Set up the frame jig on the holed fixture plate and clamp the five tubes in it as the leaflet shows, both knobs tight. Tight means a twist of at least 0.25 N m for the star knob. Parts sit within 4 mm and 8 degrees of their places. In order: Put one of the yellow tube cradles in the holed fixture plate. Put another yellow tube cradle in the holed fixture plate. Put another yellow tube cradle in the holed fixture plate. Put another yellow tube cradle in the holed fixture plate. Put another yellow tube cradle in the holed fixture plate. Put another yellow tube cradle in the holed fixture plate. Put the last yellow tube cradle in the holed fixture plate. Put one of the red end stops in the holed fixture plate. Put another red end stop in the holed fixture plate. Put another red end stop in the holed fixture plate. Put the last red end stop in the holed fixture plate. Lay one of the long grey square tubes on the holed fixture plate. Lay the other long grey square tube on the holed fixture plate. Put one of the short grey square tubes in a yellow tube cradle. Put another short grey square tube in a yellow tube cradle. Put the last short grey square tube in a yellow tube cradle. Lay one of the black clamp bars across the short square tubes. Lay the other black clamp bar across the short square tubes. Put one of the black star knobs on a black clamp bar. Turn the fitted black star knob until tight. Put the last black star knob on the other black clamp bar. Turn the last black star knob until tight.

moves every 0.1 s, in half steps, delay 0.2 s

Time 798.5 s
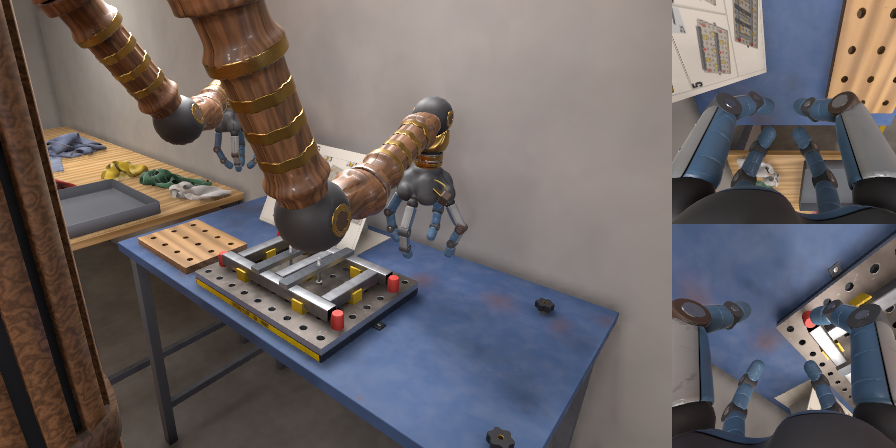C523 R552606482499600500420500560103t500433679i557500679m500556679r445500679e493555398 L425595604500600500505500400042t500531679i531500679m500470679r469500679e413542501

R558486491500496500500t500513500i488500500m500489500r507500500
R558488491t500513500i494500500m500494500r506500500
R558488491499498498500t500513500i496500500m500496500
R560488491501496498500t500504499i493500498m500493498r508500498
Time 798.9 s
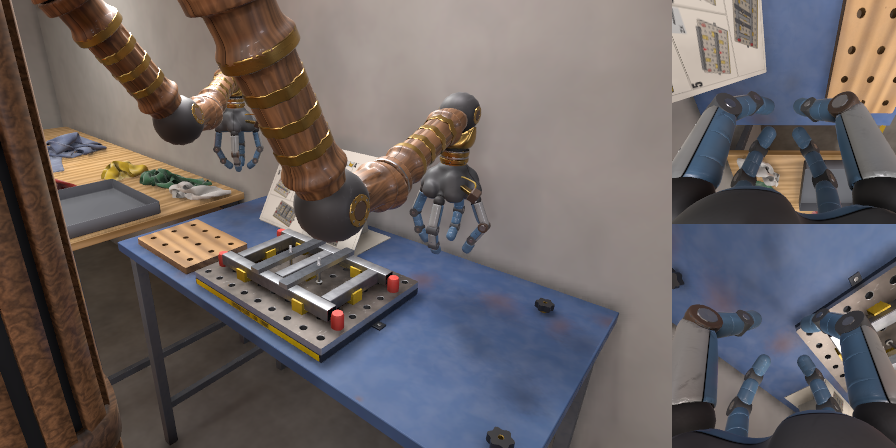C523 R565603480499600500418500557071t500450679i541500679m500541679r460500679e500552400 L425595604500600500505500400042t500531679i531500679m500470679r469500679e413542501

R558488491502496499500t500510496i483500493m500483493r517500493
R557486489500496500500t500503499i498500499m500498499r502500499
R557486489t500509498i493500497m500493497r507500497
R558488491501498498500t500499502i509500504m500509504r491500504
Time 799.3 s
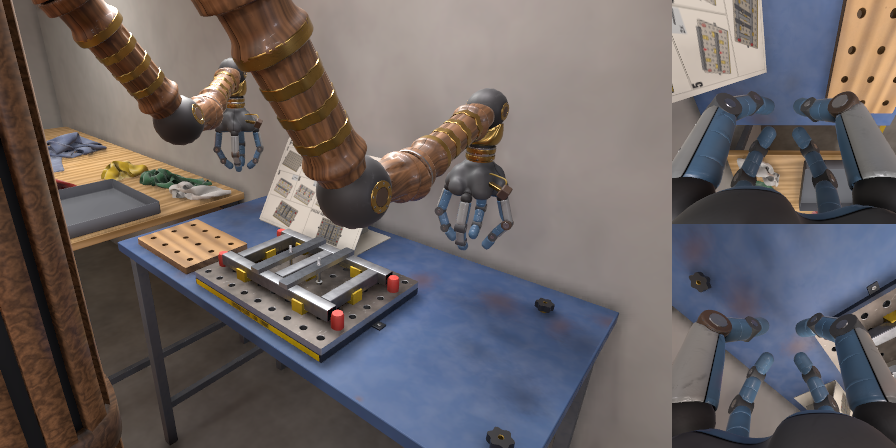C523 R579601479500600500416499555051t500461678i532500677m500531677r469500677e508548403 L425595604500600500505500400042t500531679i531500679m500470679r469500679e413542501

R558488491501496498500
R558488491m500508503
R558486491500496500500
R557486489i501500500
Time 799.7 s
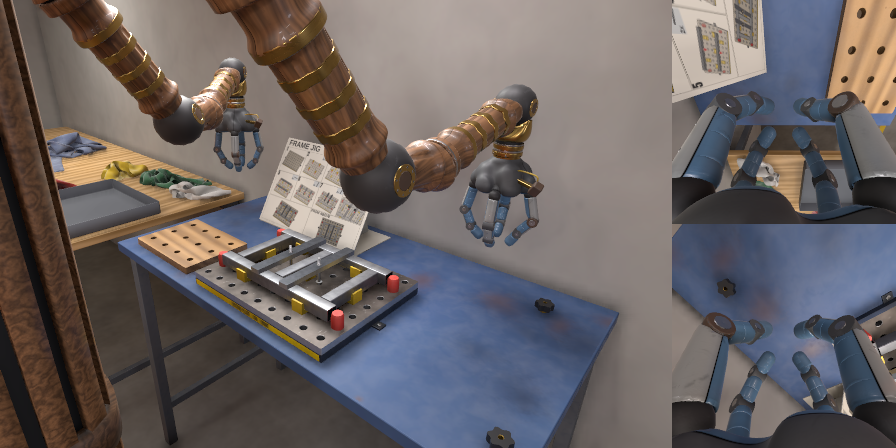C523 R592599477500600500415500553049t500465678i534500678m500533678r467500678e516543405 L425595604500600500505500400042t500531679i531500679m500470679r469500679e413542501

R556486492501496498500
R556488492
R557488489499498498500
R557486489499496498500
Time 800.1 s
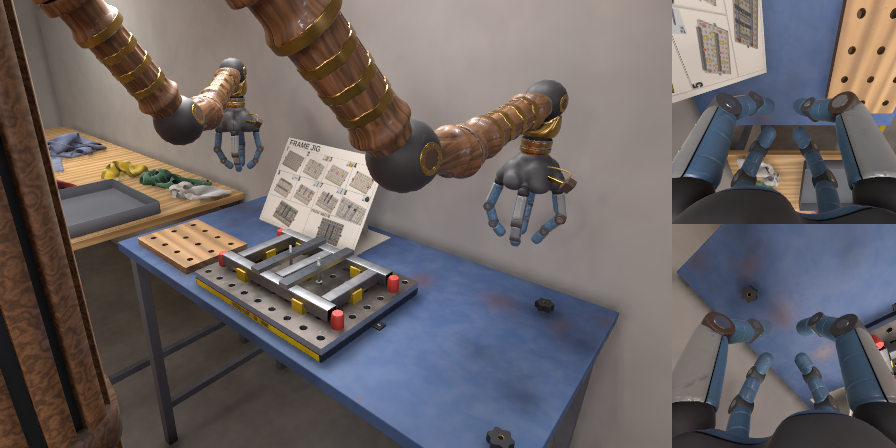C523 R605597476499600500413499550053t500464679i536500679m500537679r464500679e525536408 L425595604500600500505500400042t500531679i531500679m500470679r469500679e413542501

R556486492
R554486492502496499500
R547486492
R537488492499498498500
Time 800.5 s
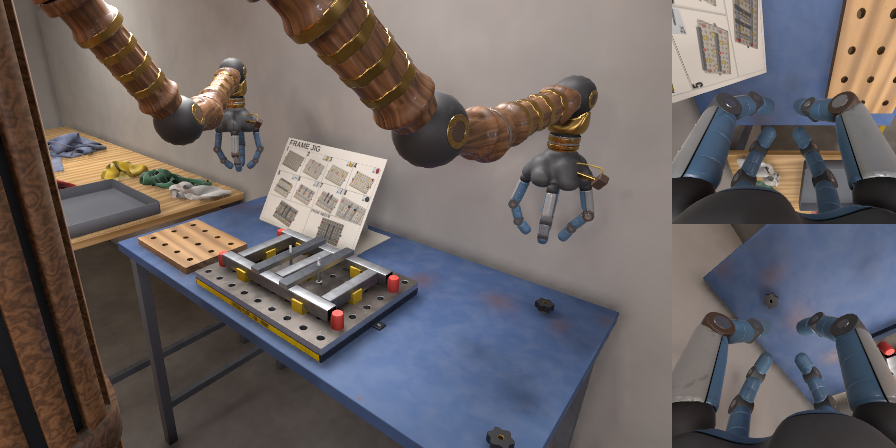C523 R618594474500600500412500548053t500464679i536500679m500537679r464500679e535526410 L425595604500600500505500400042t500531679i531500679m500470679r469500679e413542501

R517492495
hold
R495498497
hold
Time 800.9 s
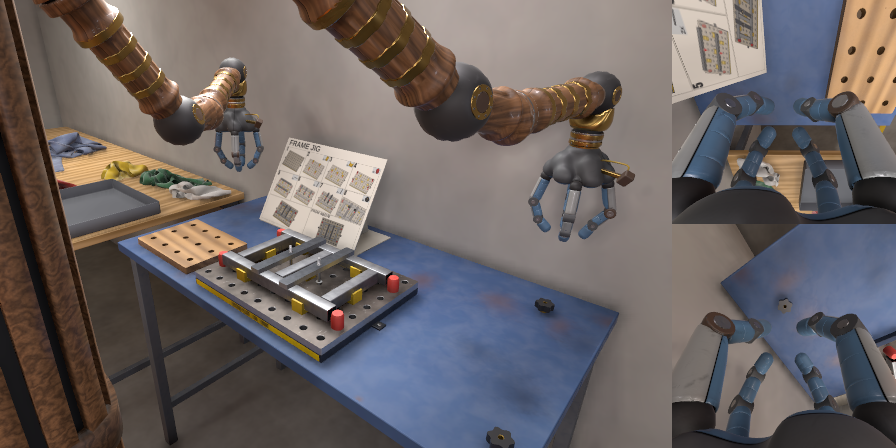C523 R627593473499600500411500546053t500464679i536500679m500537679r464500679e541518412 L425595604500600500505500400042t500531679i531500679m500470679r469500679e413542501

hold
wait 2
R496498499
hold
hold
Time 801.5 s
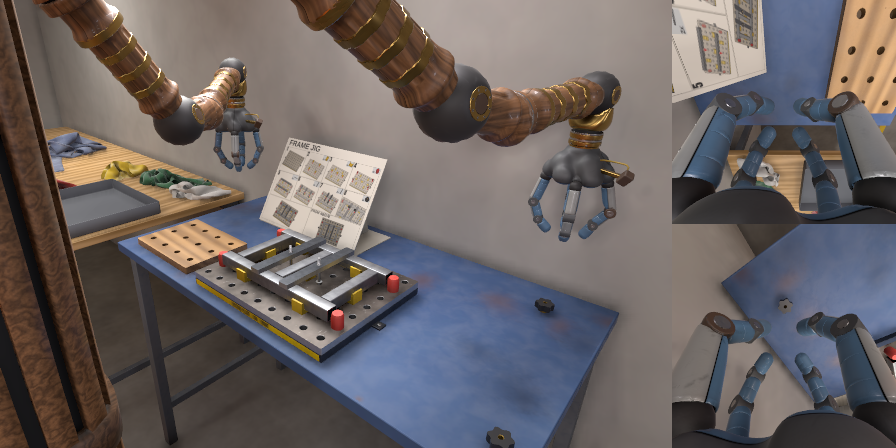C523 R627593473500600500411500546053t500464679i536500679m500537679r464500679e541519412 L425595604500600500505500400042t500531679i531500679m500470679r469500679e413542501

hold
R498500499 L498502499
R498510499e506498509 L498510499e504506507
R498522499e506514509 L498524499e504522507
R498534499e506526507 L499536498e503534505
